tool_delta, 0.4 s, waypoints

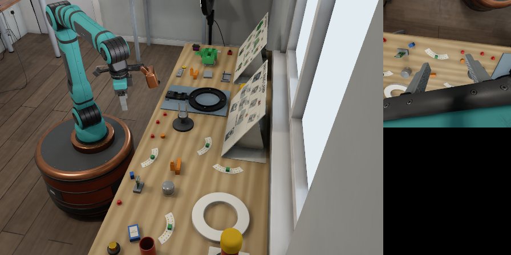R -269 768 1050, 1 100 0, -15 0 99, 70. Camera 1029, 0 65 76, 100 0 0

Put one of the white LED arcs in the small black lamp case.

R446450610507463534457
